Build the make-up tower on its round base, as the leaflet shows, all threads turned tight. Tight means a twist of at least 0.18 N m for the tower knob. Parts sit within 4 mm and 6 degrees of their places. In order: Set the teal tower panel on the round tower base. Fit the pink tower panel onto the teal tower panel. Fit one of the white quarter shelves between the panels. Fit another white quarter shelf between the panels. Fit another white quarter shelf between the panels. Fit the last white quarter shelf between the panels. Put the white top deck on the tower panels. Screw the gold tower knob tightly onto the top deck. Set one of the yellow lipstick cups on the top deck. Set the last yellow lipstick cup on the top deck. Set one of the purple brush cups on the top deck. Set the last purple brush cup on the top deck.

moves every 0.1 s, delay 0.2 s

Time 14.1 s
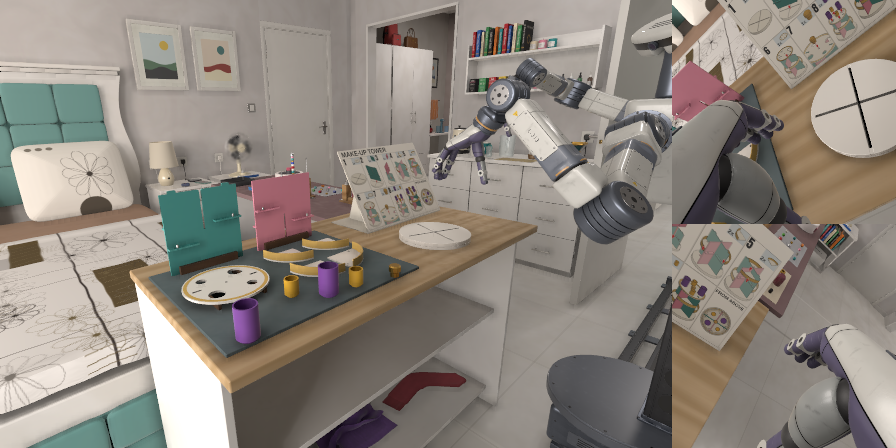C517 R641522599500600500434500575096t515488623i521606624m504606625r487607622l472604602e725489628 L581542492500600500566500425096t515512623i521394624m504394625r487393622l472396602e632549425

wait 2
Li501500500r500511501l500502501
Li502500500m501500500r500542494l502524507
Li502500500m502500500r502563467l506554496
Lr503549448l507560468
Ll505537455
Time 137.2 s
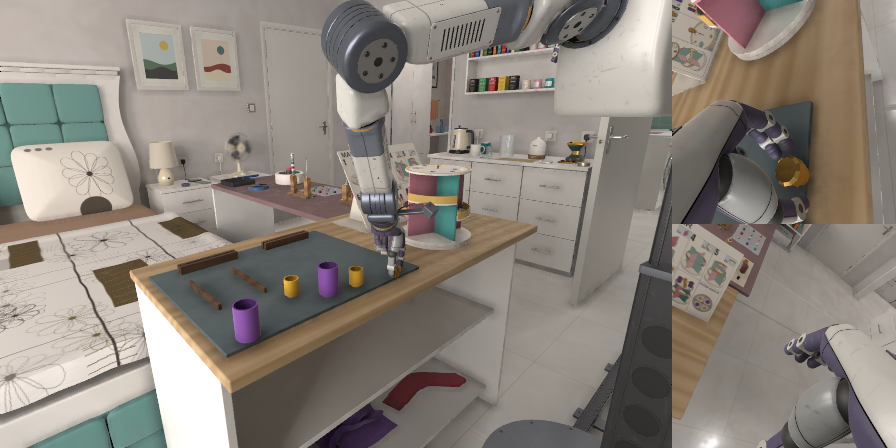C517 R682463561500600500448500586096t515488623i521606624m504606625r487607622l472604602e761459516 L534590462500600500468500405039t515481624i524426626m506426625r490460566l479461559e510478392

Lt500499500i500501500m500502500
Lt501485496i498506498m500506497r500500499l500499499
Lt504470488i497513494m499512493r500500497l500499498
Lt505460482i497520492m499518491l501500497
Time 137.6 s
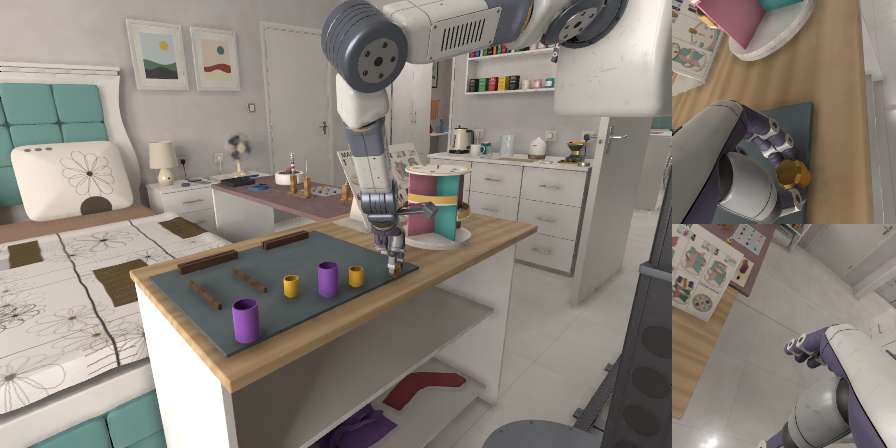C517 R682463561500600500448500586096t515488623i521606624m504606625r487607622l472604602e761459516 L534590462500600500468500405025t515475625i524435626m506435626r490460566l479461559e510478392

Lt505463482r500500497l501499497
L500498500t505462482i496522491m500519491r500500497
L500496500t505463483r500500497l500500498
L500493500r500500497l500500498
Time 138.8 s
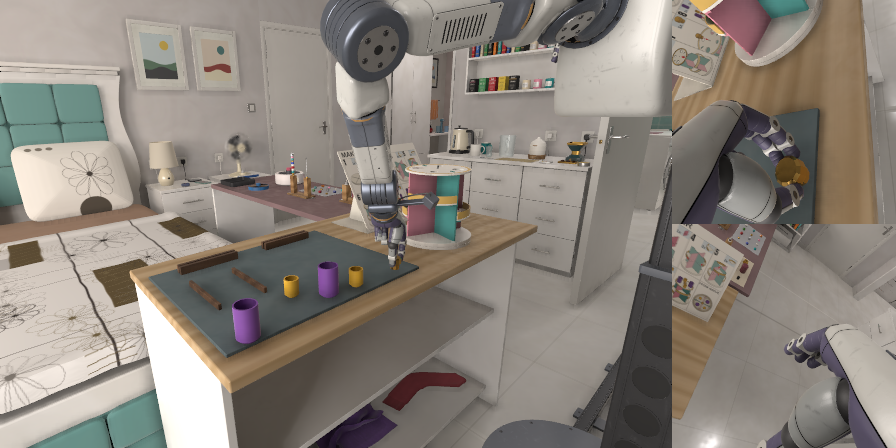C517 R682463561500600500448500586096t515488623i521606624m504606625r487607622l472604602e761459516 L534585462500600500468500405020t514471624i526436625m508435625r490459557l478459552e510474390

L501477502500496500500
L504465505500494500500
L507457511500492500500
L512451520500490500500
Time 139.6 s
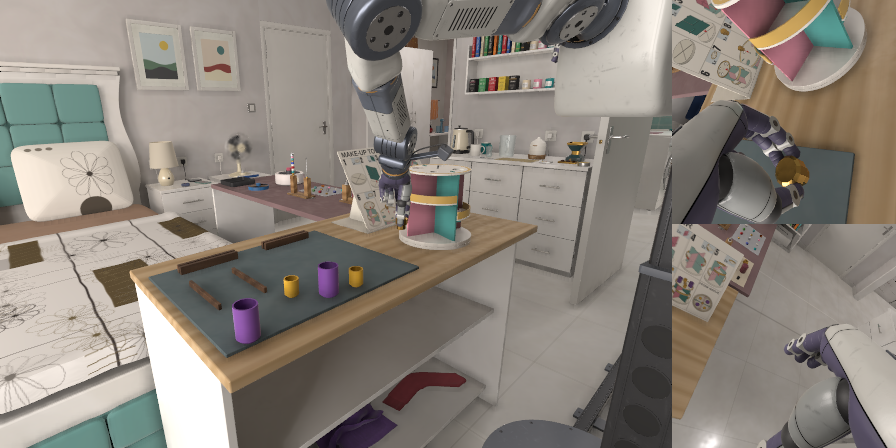C517 R682463561500600500448500586096t515488623i521606624m504606625r487607622l472604602e761459516 L539560472500600500485500401020t514471624i526436625m508435625r490458556l478458551e513468382

L527464547500489500500e487518544
L527467550500489500500e488521556
L528471550500488499500
L529473552500488500500
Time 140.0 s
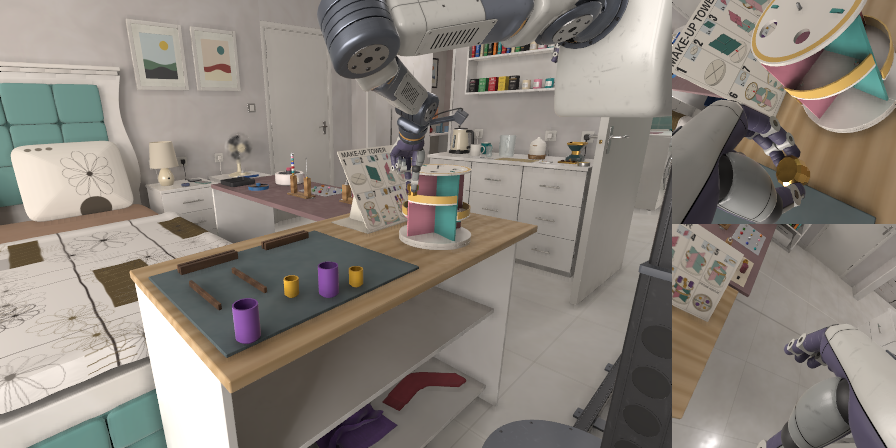C517 R682463561500600500448500586096t515488623i521606624m504606625r487607622l472604602e761459516 L549544490500600500500500400021t515471624i526436625m509436625r490457556l478458551e509472393

L530475552500489500500
L530477553500489500500
L530479552500489500500e515510577
L530483552500489500500t508462482e520506574
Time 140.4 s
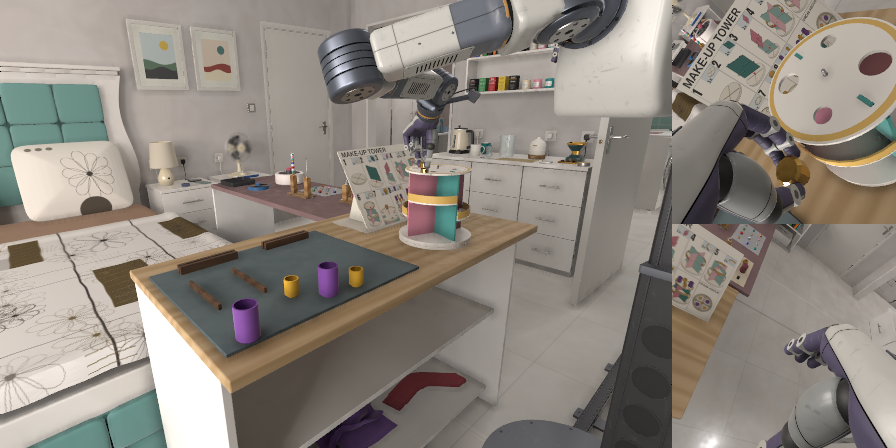C517 R682463561500600500448500586096t515488623i521606624m504606625r487607622l472604602e761459516 L561533511501600500516500401021t515471624i526436625m509436625r490457556l478458551e507482421

L529488549500490500500e524504566
L524499541501491500500e524508550
L518508532501493501500e521509536
L510516517500495500500m497518491
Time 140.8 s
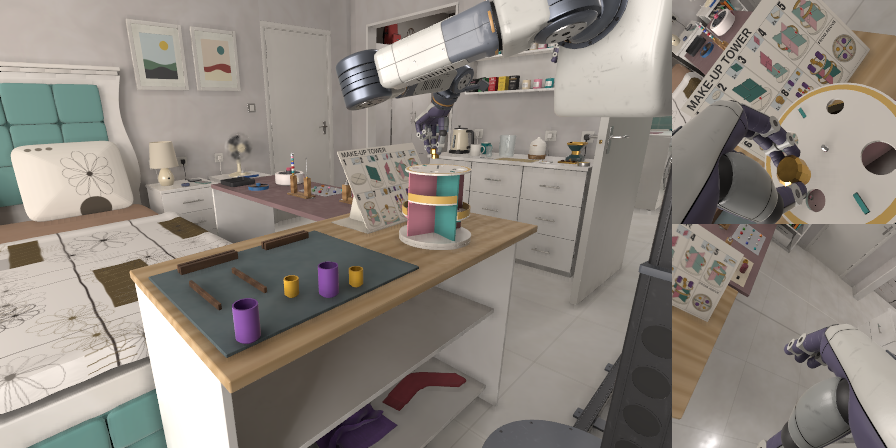C517 R682463561500600500448500586096t515488623i521606624m504606625r487607622l472604602e761459516 L573527531501600500530500405021t518472624i526436625m508436625r490457556l478458551e515485450

L504516507500497500500
L500511501
L500504500501500500500t505462482m498517492
hold
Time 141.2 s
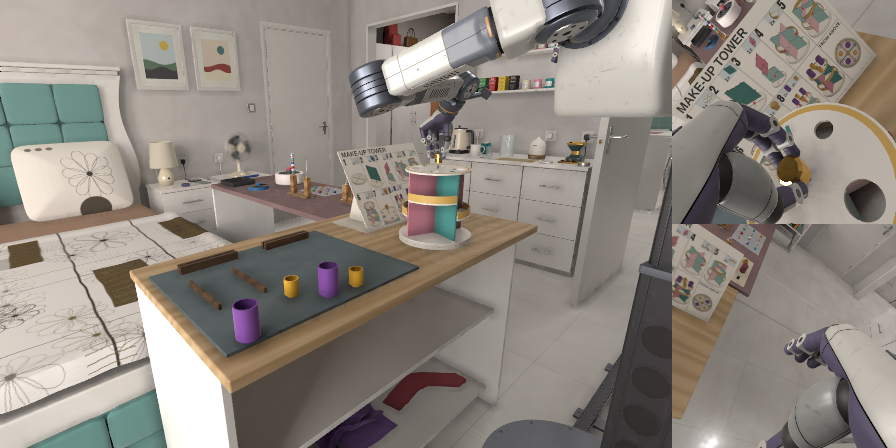C517 R682463561500600500448500586096t515488623i521606624m504606625r487607622l472604602e761459516 L577533537501600500536500407020t518472624i526436626m507437625r490457556l478458551e521489460

hold
hold
L499501499t504462482i495523491m500515493
L498502499
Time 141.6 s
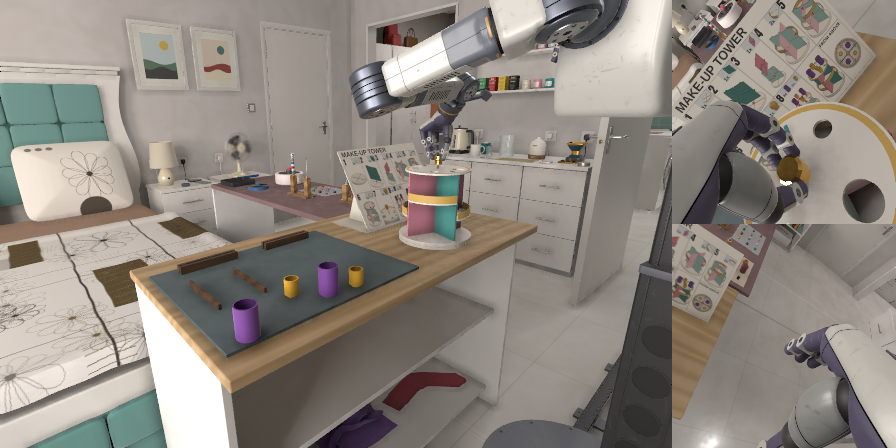C517 R682463561500600500448500586096t515488623i521606624m504606625r487607622l472604602e761459516 L577533537501600501536501407020t519471624i526435626m505438624r490457556l478458551e521489459

L499503499
L500504500t503463483
L500504500
L500504500
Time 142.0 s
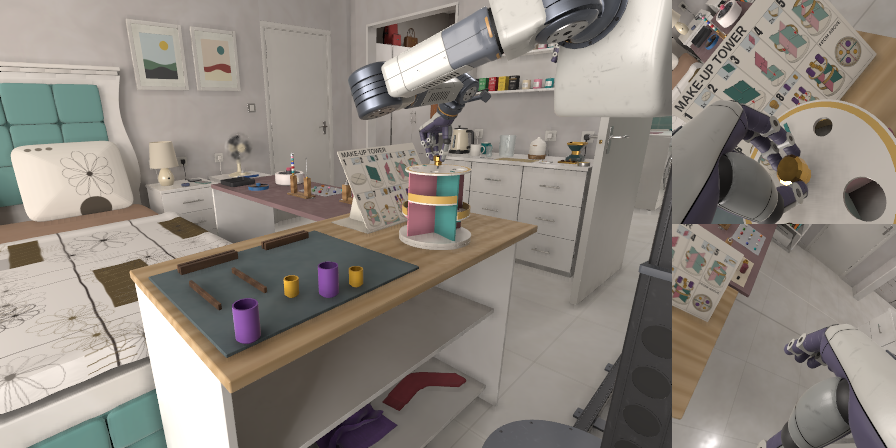C517 R682463561500600500448500586096t515488623i521606624m504606625r487607622l472604602e761459516 L576534537501600501536500407020t518471624i526436626m506438624r490457556l478458551e521490459

L500503500i494522491m500514493
L500503500
L500502500t503464484m500514494
hold
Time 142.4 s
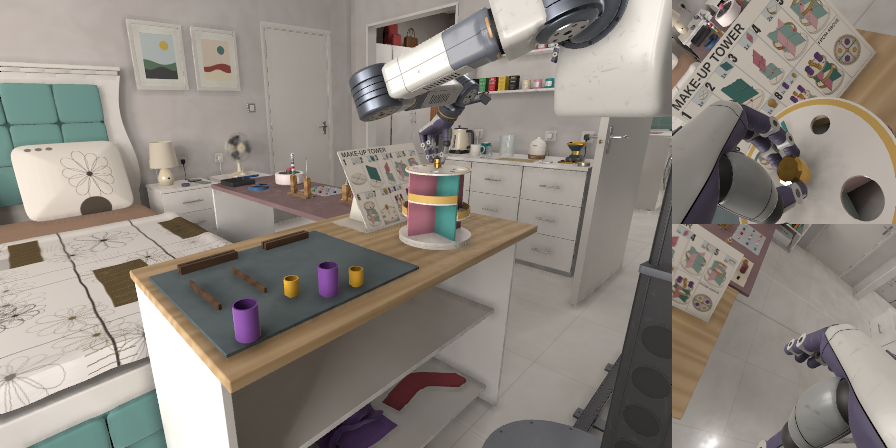C517 R682463561500600500448500586096t515488623i521606624m504606625r487607622l472604602e761459516 L576536537501600501536501407020t518471624i525435626m506438624r490457556l478458551e521490458

Lt503463483
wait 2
L501502500499521500500
L502502501499542501500e483482482
L502501500499552501500
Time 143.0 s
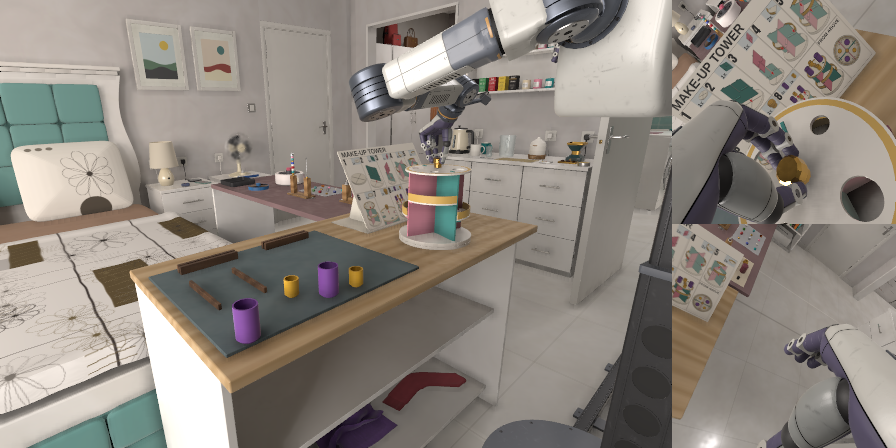C517 R683463561500600500448500586096t515488623i521606624m504606625r487607622l472604602e761459516 L576536537501600501534501406020t517471624i524435626m506438625r490457556l478458551e521491458

L502502500500551500500e485471489
L502502500500547500500t502463483i496523491
L501501500500544500500
L501501500500542499500
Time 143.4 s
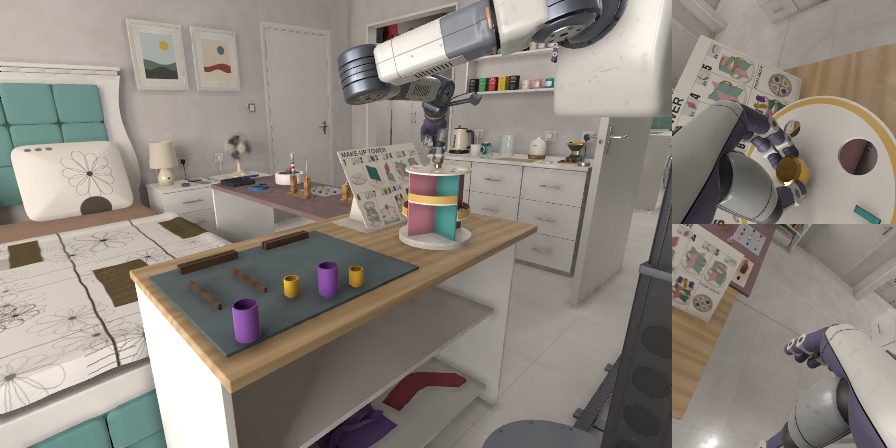C517 R682463561500600500448500586096t515488623i521606624m504606625r487607622l472604602e761459516 L577536537499600500468500405020t517471624i524435626m506437625r490457556l478458551e515482453

L501501500500543499500
L501501500500543499500
L501502499499545500500
L501502499499550500500
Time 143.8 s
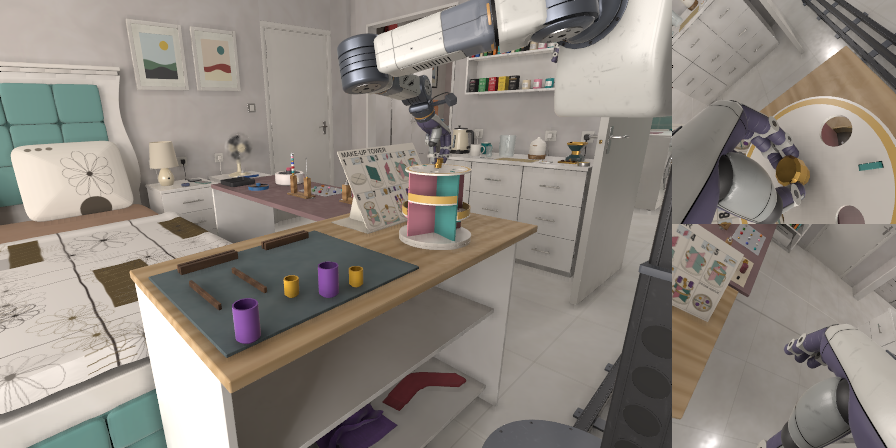C517 R682463561500600500448500586096t515488623i521606624m504606625r487607622l472604602e761459516 L577536538499600500421500439020t515471624i525435626m506437625r490457556l478458551e515477454

L501501499499555500500
L500501499500556500500e530500542
L500501499500556500500
L500502499500556501500e536489542
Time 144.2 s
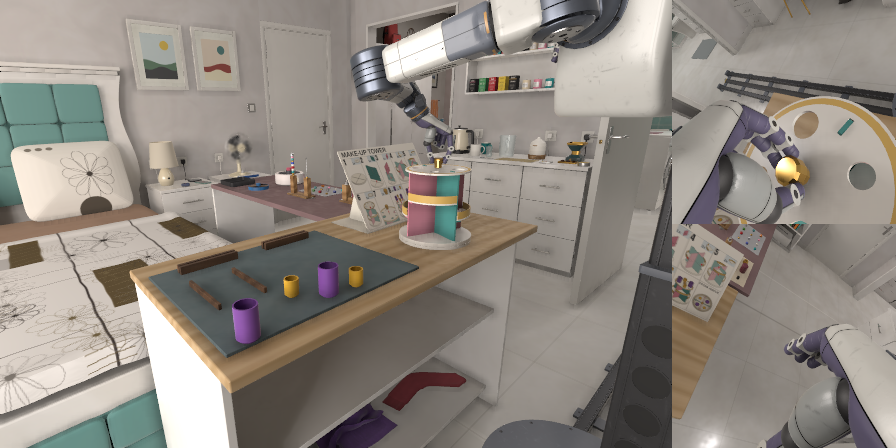C517 R683463561500600500448500586096t515488623i521606624m504606625r487607622l472604602e761459516 L577536538500600500400500503020t515471624i525436626m506437625r490457556l478458551e522481465

L500501499499556501500
L500501499499556501500e538487535
L499501499499556501500
L499501500500556501500e531485524
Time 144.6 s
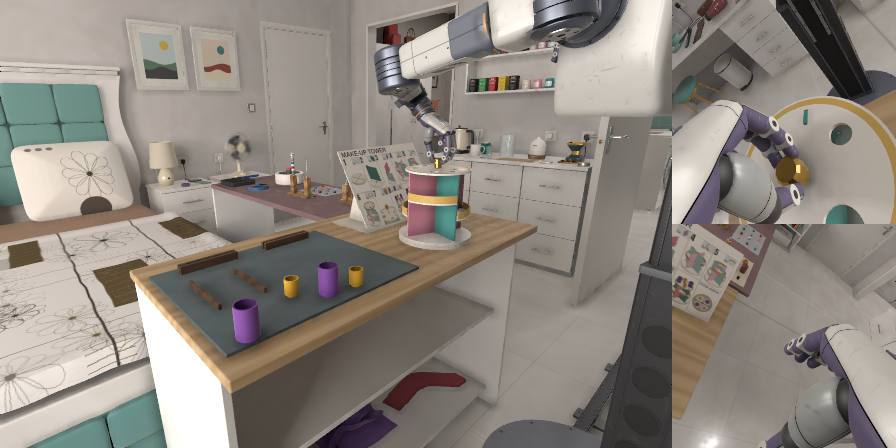C517 R683463561500600500448500586096t515488623i521606624m504606625r487607622l472604602e761459516 L577536538501600501431500572020t515471624i525436626m506437625r490457556l478458551e536477481

L499501500500546501500e524482519
L499501499500526501500
hold
hold
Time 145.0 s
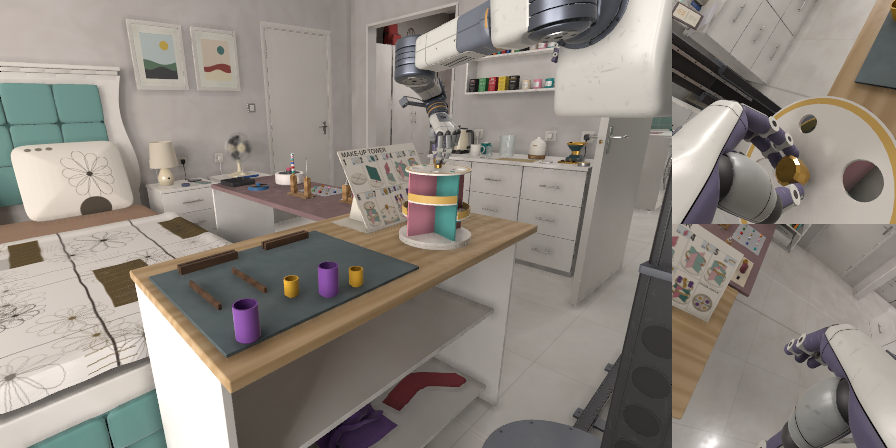C517 R683463561500600500448500586096t515488623i521606624m504606625r487607622l472604602e761459516 L577536538500600500491500600020t515471624i525436626m506437625r490457556l478458551e548472491

Lt503470489i496518494m500513495
L499500499t501488497i498507498m500505498
L499500500500499500500t500501500i500499500m500499500
L499500500500495500500t500502500i501497500m500497500
L499500500500477500500t500504500i500495500m500495500
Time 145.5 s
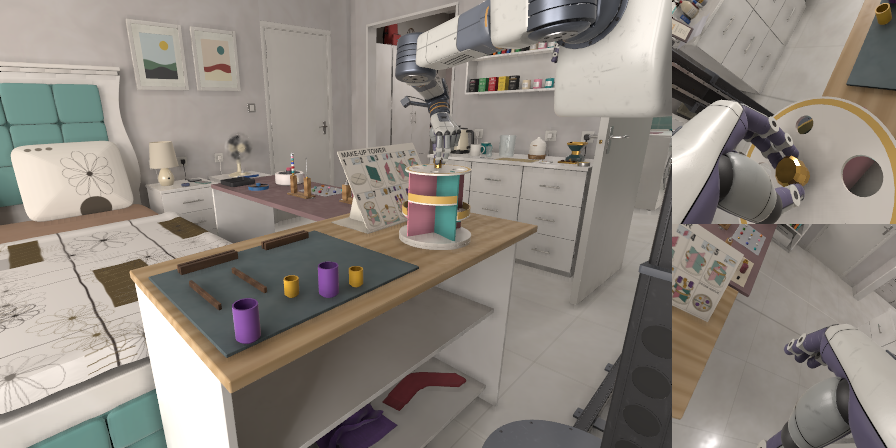C517 R683463561500600500448500586096t515488623i521606624m504606625r487607622l472604602e761459516 L577536538500600500494500600021t514472624i524436626m506437625r490457556l478458551e549471492

L499500500500458500500t501507500i500491500m500491500r500500503l500501501e480506487
L499500500500447500500i499494500m501493500r500500504l501502505
L499500499500446500500t501502500i499498500m501497500r500501503l501501504
L499500499500445500500r500502506l501501506e462505469
